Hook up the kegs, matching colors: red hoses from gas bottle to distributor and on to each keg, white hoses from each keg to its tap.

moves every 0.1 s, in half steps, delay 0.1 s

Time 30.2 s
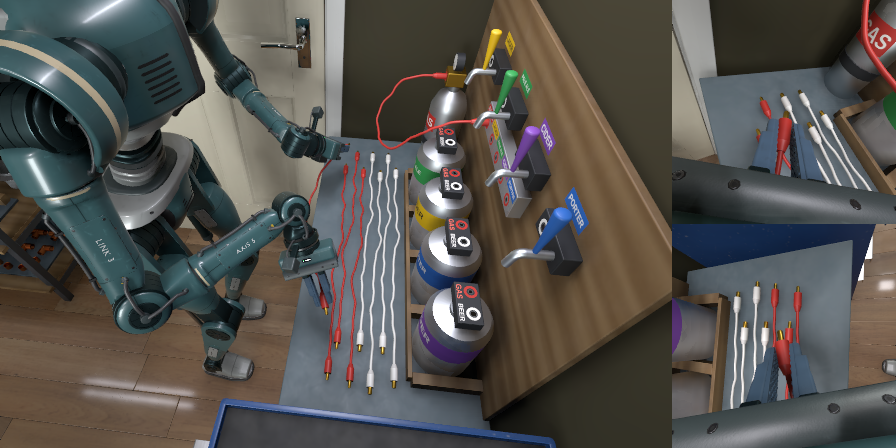C551 R499677344531584455405527486014e422644326 L511679469560555558575487435014e432641497

R526420522532506479500 L506420427489524489500
R528422523532506479500 L506418427490524491500
R532422522533506481500 L508418426490524491500
R537424522532504483500 L512418427490524491500
R541428523533504485500e531502529 L512420427488524492500
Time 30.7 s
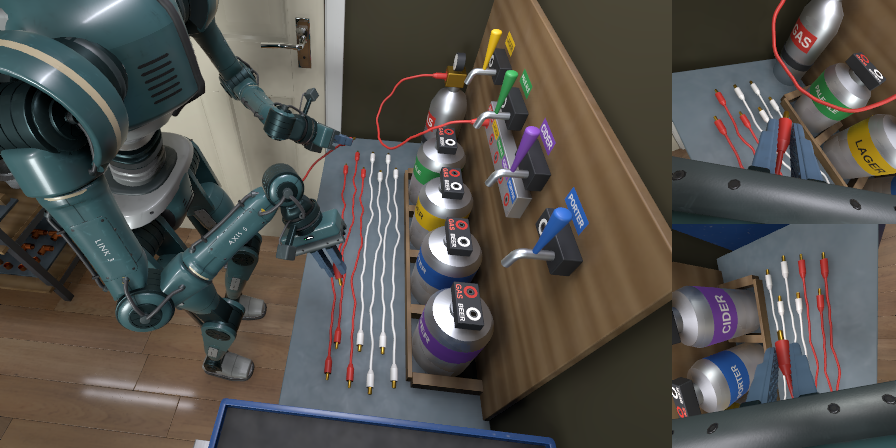C551 R506656349545587478411546502014e424644326 L512657449575554538558474423014e435641494

R546430525535506486500 L516422425488524492500
R551434525536506488500 L521426423488524492500
R559440524535506491500 L526430419489524494500
R564448527536506494500 L532434417490524495500
R568454527537508496500 L539440414490524495500
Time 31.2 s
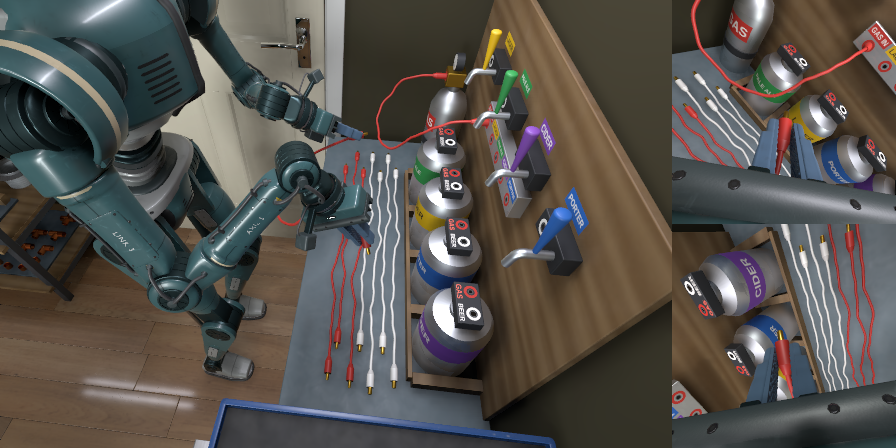C551 R519639356554584503417552522014e435643335 L518637429585551515538462416014e445641485

R572462525537510496500 L546448413489524494500
R577472526536512499500 L549456412488524496500
R579480527535512501500 L556462412488526496500
R579490527536512503500e548472541 L563468413488526496500
R577502528534514506500 L567476418488526496500
